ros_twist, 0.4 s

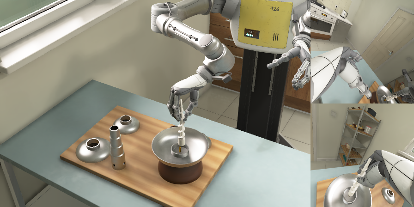R 796 -123 257, 35 -6 -93, 57 -78 26, 7, tips 16 36 134, 25 58 135, 6 59 135, -11 54 131. L 555 155 347, 72 -57 -39, -59 -80 8, 104, tips 9 10 133, 25 -112 135, 7 -113 135, -11 -113 131. Base. Camera 1808 279 1086, -73 -36 -58, -41 91 -4

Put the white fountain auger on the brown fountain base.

right_twist: {linear: {x: 0.001, y: 0.000, z: -0.005}, angular: {x: 0.00, y: 0.00, z: 0.00}}
right_gripper: {position: 0.000}
right_thumb: {thumb_x: 0.000, thumb_y: 0.000, thumb_z: 0.000}
right_index: {index_x: 0.000, index_y: 0.000, index_z: 0.000}
right_middle: {middle_x: 0.000, middle_y: 0.000, middle_z: 0.000}
right_ring: {ring_x: 0.000, ring_y: 0.000, ring_z: 0.000}
left_twist: {linear: {x: 0.000, y: -0.001, z: 0.000}, angular: {x: 0.00, y: 0.00, z: 0.00}}
left_gripper: {position: 0.104}
left_thumb: {thumb_x: 0.000, thumb_y: 0.000, thumb_z: 0.000}
left_index: {index_x: 0.000, index_y: 0.000, index_z: 0.000}
left_middle: {middle_x: 0.000, middle_y: 0.000, middle_z: 0.000}
left_ring: {ring_x: 0.000, ring_y: 0.000, ring_z: 0.000}
cmd_vel: {linear: {x: 0.000, y: 0.000}, angular: {z: 0.000}}
